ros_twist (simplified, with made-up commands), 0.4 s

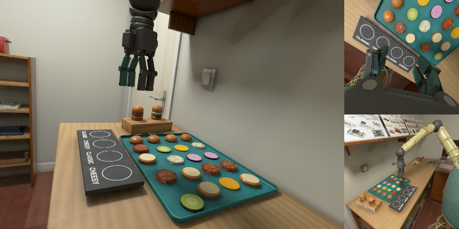R 618 -24 247, -1 0 -100, 29 -96 0, 73. Base. Camera 415 -539 285, 54 81 -21, 84 -53 14

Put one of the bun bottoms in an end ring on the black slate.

twist: {linear: {x: 0.113, y: -0.183, z: -0.089}, angular: {x: 0.00, y: -0.01, z: 0.33}}
gripper: {position: 0.073}
cmd_vel: {linear: {x: 0.000, y: 0.000}, angular: {z: 0.000}}
